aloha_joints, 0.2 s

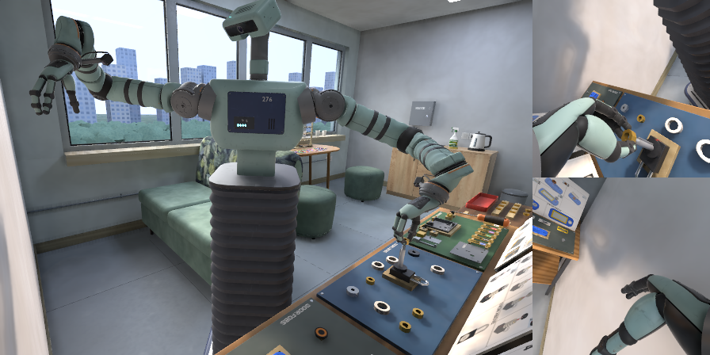R joints -22 93 47 118 117 -91 53, 358 -431 399, 0 0 -100, 100 0 0, 81, tips 13 -10 103, 18 89 104, 3 90 105. L joints -1 71 -8 99 124 -76 -42, 354 400 114, 0 0 -100, -41 91 0, 13, tips 13 -26 104, 20 -52 105, 5 -50 105. Torso joints 364. Base. Camera 989 58 421, -97 -2 -25, -3 100 4
[-0.009, 1.232, -0.134, 1.734, 2.156, -1.325, -0.740, 0.16, 0.013, -0.026, 0.104, 0.020, -0.052, 0.105, 0.005, -0.050, 0.105, -0.378, 1.628, 0.827, 2.065, 2.045, -1.589, 0.930, 1.00, 0.013, -0.010, 0.103, 0.018, 0.089, 0.104, 0.003, 0.090, 0.105, 0.364, 0.000, 0.000, 0.000]

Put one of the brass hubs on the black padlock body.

[-0.005, 1.209, -0.147, 1.716, 2.137, -1.320, -0.756, 0.00, 0.014, -0.038, 0.101, 0.019, -0.046, 0.104, 0.005, -0.044, 0.102, -0.379, 1.628, 0.828, 2.065, 2.045, -1.590, 0.930, 1.00, 0.013, -0.010, 0.103, 0.018, 0.089, 0.104, 0.003, 0.090, 0.105, 0.364, 0.000, 0.000, 0.000]
